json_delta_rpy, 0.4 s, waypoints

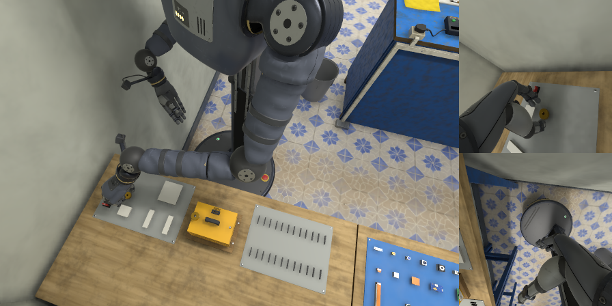R 175 -113 71, 9 92 -37, -8 -36 -93, 96, tips 15 -12 123, 21 106 124, 4 106 125, -13 107 122, -28 104 102. L 496 -36 45, 0 0 -100, -95 33 0, 35, tips 15 -22 124, 24 -72 126, 7 -72 125, -10 -40 66, -22 -39 60. Base. Camera 424 392 847, -31 -30 -90, -68 73 -1

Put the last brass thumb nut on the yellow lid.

{"right": {"position": {"x": -0.2, "y": 0.4, "z": 0.1}}, "left": {"position": {"x": -0.6, "y": 0.6, "z": -6.8}, "rotation": {"roll": -0.3, "pitch": -0.2, "yaw": 0.1}, "thumb": {"thumb_x": 0.1, "thumb_y": 0.2, "thumb_z": 0.0}, "ring": {"ring_x": 0.0, "ring_y": 0.1, "ring_z": 0.0}, "little": {"little_x": 0.3, "little_y": 0.0, "little_z": -0.5}}}
